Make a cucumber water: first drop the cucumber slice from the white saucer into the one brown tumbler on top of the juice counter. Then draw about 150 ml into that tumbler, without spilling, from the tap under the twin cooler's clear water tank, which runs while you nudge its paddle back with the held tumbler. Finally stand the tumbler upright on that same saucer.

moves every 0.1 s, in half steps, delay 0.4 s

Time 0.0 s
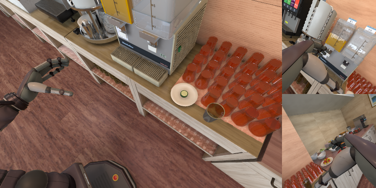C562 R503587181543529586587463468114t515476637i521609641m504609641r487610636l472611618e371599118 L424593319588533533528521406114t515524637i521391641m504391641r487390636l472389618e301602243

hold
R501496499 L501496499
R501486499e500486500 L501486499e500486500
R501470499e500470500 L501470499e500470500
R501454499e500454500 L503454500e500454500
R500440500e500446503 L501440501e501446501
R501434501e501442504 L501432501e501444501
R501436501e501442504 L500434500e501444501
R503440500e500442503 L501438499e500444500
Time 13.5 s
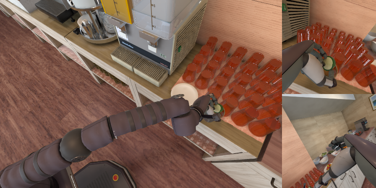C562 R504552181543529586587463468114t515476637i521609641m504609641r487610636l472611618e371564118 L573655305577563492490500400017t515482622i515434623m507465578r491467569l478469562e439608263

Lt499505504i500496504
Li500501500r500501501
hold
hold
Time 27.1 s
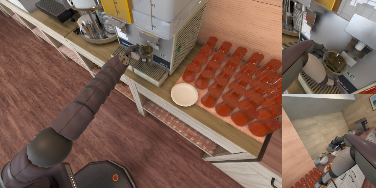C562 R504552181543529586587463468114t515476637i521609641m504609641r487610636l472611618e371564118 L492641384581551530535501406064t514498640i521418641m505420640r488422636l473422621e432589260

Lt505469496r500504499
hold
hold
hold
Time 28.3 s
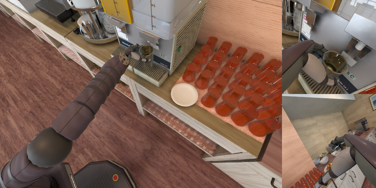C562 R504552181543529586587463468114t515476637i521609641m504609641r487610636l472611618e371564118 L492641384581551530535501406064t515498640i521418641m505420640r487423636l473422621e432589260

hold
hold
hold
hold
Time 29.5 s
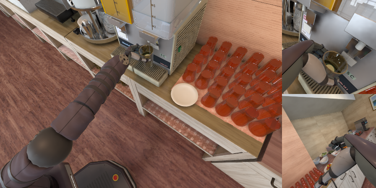C562 R504552181543529586587463468114t515476637i521609641m504609641r487610636l472611618e371564118 L492641384581551530535501406064t515498640i521418641m505420640r487423636l473422621e432589260

hold
hold
hold
L495496489
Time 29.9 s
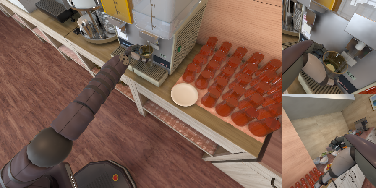C562 R504552181543529586587463468114t515476637i521609641m504609641r487610636l472611618e371564118 L492641384581551530535501406064t515498640i521418641m505420640r487423636l473422621e432589260

L493496479
L491496467
L492496460e492470474
L494496456t501470496e495472469
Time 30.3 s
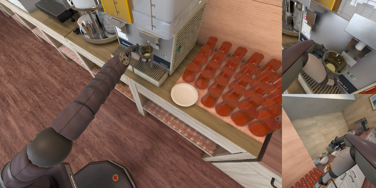C562 R504552181543529586587463468114t515476637i521609641m504609641r487610636l472611618e371564118 L492641384581551530535501406064t515498640i521418641m505420640r487423636l473422621e432589260

L501496452
L510496444
L522498434
L540500423500502500500
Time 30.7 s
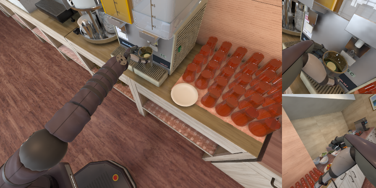C562 R504552181543529586587463468114t515476637i521609641m504609641r487610636l472611618e371563118 L490641380581551530535500406063t517497640i520417641m504420640r487423636l473422621e430584256

L557504418500504500500
L565510426500506500500t500470496m500510498e491482479
L569512442500508500500e466468525
L573512452501510499500e451460558
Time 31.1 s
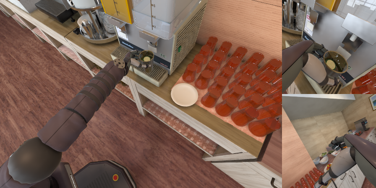C562 R504552181543529586587463468114t515476637i521609641m504609641r487610636l472611618e371563118 L493641371581551530535500406063t517497640i520417641m504420640r487423636l473422621e431581249

L581510455501512499500e458474566
L591512451500514500500e476496553
L600514448500514500500e496516540
L601518447500514500500t499470496i500519497e509526533
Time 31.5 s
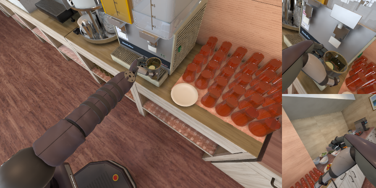C562 R504552181543529586587463468114t515476637i521609641m504609641r487610636l472611618e371563118 L503643360582551528532501405063t516497640i520417641m504420640r487423636l473422621e428577250

L600522448500514500500e516534529
L596526452500512500500e518540530
L584532458500510497500e524548524
L571540465e528552518
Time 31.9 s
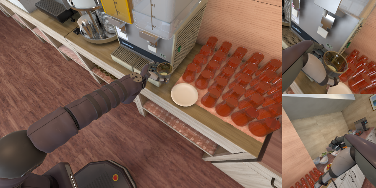C562 R504552181543529586587463468114t515476637i521609641m504609641r487610636l472611618e371564118 L518646353583551522525501403063t516497640i520417641m504420640r487423636l473422621e425578257

L557548473e532556508
L549550478500502500500e534556501
L537546484500502500500e530548499
L527534488
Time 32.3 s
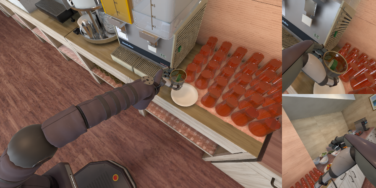C562 R504552181543529586587463468114t515476637i521609641m504609641r487610636l472611618e371564118 L533651345584551517519501402063t514497640i521417641m504419641r487422636l473422621e428584261

L514520492
Lt503468496i500520497m500511498l500501500
hold
hold
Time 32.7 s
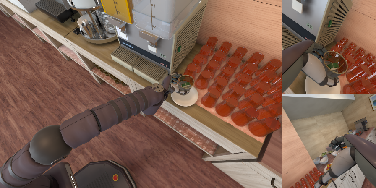C562 R504552181543529586587463468114t515476637i521609641m504609641r487610636l472611618e371563118 L541659342585551516518501402063t514497640i521417641m504419641r487422636l473422621e433592261

hold
L497502500
L497508500
L499512499
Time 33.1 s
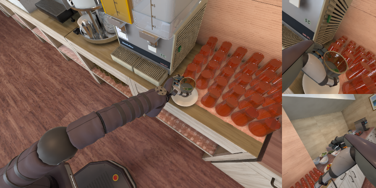C562 R504552181543529586587463468114t515476637i521609641m504609641r487610636l472611618e371563117 L542661341585551516518501402063t515497640i521417641m504419641r487422636l473422621e434594261

L499516499
L499514499
L499514499
hold
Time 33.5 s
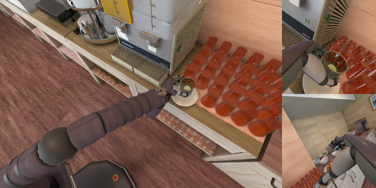C562 R504552181543529586587463468114t515476637i521609641m504609641r487610636l472611618e371563117 L542662341585551516518501402063t515497640i521417641m504419641r487422636l473422621e434594261

L499504499500500503500
hold
hold
hold
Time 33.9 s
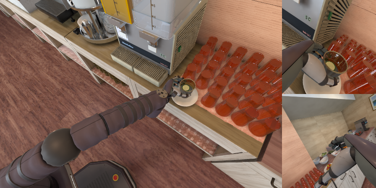C562 R504552181543529586587463468114t515476637i521609641m504609641r487610636l472611618e371563117 L543664341585550516518501402063t515497640i521417641m504419641r487422636l473422621e436596260

hold
Lt500475497i499515497m500509498r500503500l500501500
Lt500492500i500505500m500503500r500501500
Lt500501500i500499500m500499500r500499500l500499500
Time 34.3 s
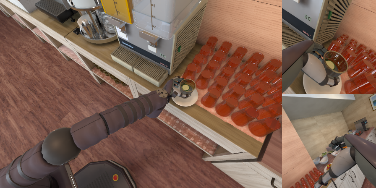C562 R504552181543529586587463468114t515476637i521609641m504609641r487610636l472611618e371563117 L543665341584551516518501402063t516497640i521417641m504420641r487423636l473422621e435596261

Lt500503500i500497500m500497500r500497500l500496500
Lt500505500i500495500m500495500r500495500l500493500
Lt499517499i500484500m500485500r500483500l500478500
Lt499521498i500480499m500479499r500475500l500477501
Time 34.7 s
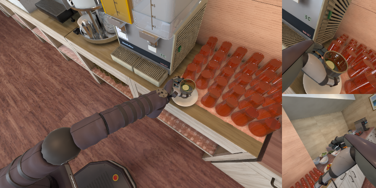C562 R504552181543529586587463468114t515476637i521609641m504609641r487610636l472611618e371563117 L543665341584552516518501402065t516498640i521416641m504419641r487422636l473423621e435596261

Li500486499m500483499r500481500
Lt500506499r500490499
Lm500498500l500497498
Li500501500r500499500
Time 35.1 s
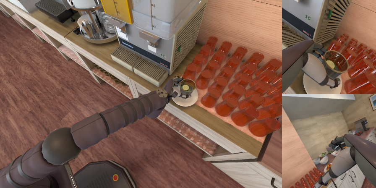C562 R504552181543529586587463468114t515476637i521609641m504609641r487610636l472611618e371563117 L543665341584552516518501402088t516510640i521404641m504408641r487410636l473406622e435596261

hold
hold
hold
hold
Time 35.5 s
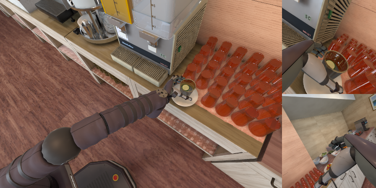C562 R504552181543529586587463468114t515476637i521609641m504609641r487610636l472611618e371563117 L543665341584552516518501402110t516520638i521395640m504395640r487395636l473397622e435596262

hold
hold
hold
hold
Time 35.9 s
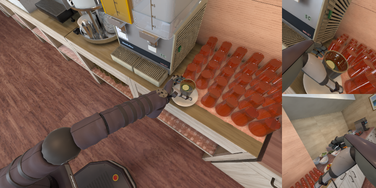C562 R504552181543529586587463468114t515476637i521609641m504609641r487610636l472611618e371563117 L543665341584552516518501402109t516520638i521396640m504395640r487395636l473397622e435596262

hold
hold
hold
L497498500
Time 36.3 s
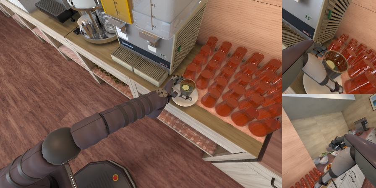C562 R504552181543529586587463468114t515476637i521609641m504609641r487610636l472611618e371563117 L543665341584552516518501402109t516520638i521396640m504395640r487395636l473397622e435596262

L487494498
L475490497
L463484494
L453480492
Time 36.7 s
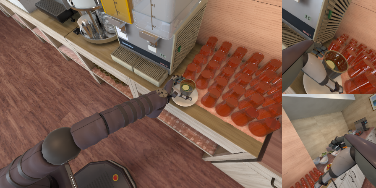C562 R504552181543529586587463468114t515476637i521609641m504609641r487610636l472611618e371563117 L543665341584552516518501402109t516520638i521396640m504395640r487395636l473397622e435596262

L442470489
L430458487
L415446484
L404438484
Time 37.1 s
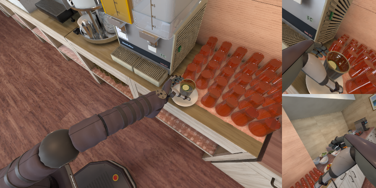C562 R504552181543529586587463468114t515476637i521609641m504609641r487610636l472611618e371563117 L539664341584552516517501402109t516520638i521396640m504395640r487395636l473397622e435592257

L407438484
L415444484e432416499
L435456485e443436499
L452468488e456454501
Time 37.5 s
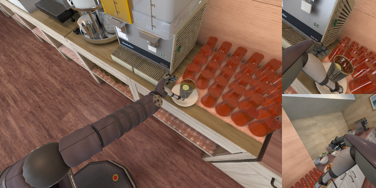C562 R504552181543529586587463468114t515476637i521609641m504609641r487610636l472611618e371563117 L528658339584552516517501402109t516520638i521396640m504395640r487395636l473397622e432583247

L470480492e473472501
Le487486501
hold
L497496500
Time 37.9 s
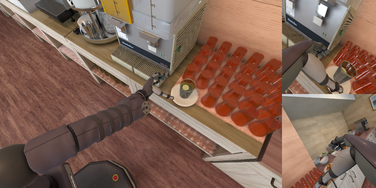C562 R504552181543529586587463468114t515476637i521609641m504609641r487610636l472611618e371563118 L516649336584552516518501402109t516520638i521396640m504395640r487395636l473397622e423571247

hold
hold
hold
hold
